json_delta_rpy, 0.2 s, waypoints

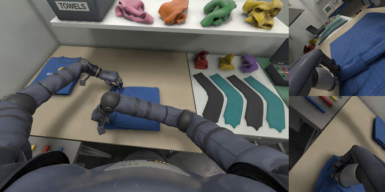R 306 212 39, -1 -15 -99, 4 99 -15, 0, tips 14 37 124, 21 52 126, 2 51 125, -12 47 122, -28 49 109. L 533 190 38, -1 -32 -95, 5 95 -32, 1, tips 15 -38 124, 23 -55 127, 6 -55 126, -12 -47 121, -28 -49 109. Base. Head 3 57. Camera 120 4 600, 54 3 -84, 5 -100 0

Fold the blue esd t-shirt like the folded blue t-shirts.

{"right": {"position": {"x": 0.1, "y": 0.4, "z": -0.2}, "rotation": {"roll": 0.7, "pitch": 0.0, "yaw": 0.0}, "thumb": {"thumb_x": 4.7, "thumb_y": 30.8, "thumb_z": -14.5}, "index": {"index_x": -1.4, "index_y": -17.9, "index_z": -8.2}, "middle": {"middle_x": 2.1, "middle_y": -7.8, "middle_z": -4.3}, "ring": {"ring_x": -0.5, "ring_y": 1.9, "ring_z": 0.0}, "little": {"little_x": -0.4, "little_y": 2.0, "little_z": 0.5}}, "left": {"position": {"x": -0.8, "y": -0.1, "z": -0.4}, "rotation": {"roll": 2.7, "pitch": -0.1, "yaw": 0.0}, "grip": 0.00, "thumb": {"thumb_x": 3.6, "thumb_y": -29.6, "thumb_z": -14.2}, "index": {"index_x": -3.5, "index_y": 19.0, "index_z": -8.5}, "middle": {"middle_x": -1.0, "middle_y": 9.5, "middle_z": -5.0}, "ring": {"ring_x": -0.5, "ring_y": -2.0, "ring_z": 0.5}, "little": {"little_x": -0.5, "little_y": -2.0, "little_z": 0.5}}}
